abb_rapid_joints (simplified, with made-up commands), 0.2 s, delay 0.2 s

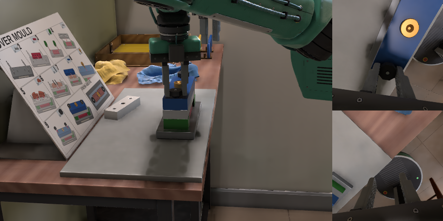R joints 128 33 -116 124 -65 71 98, 431 -108 1022, -1 0 -100, -32 -95 0, 43. L joints -51 120 55 138 102 -77 -168, 384 254 974, 0 0 -100, -86 -52 0, 29. Torso joints 579. Base. Camera -40 1187 1298, 41 -85 -34, -91 -42 -3
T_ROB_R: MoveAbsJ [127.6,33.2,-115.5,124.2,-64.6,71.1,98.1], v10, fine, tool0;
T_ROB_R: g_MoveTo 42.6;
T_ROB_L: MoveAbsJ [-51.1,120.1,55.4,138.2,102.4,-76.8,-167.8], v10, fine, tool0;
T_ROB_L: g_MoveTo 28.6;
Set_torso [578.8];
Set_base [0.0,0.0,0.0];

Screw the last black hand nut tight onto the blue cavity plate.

T_ROB_L: MoveAbsJ [-50.9,120.3,55.5,138.0,102.9,-77.2,-167.9], v20, fine, tool0;
T_ROB_L: g_MoveTo 43.6;
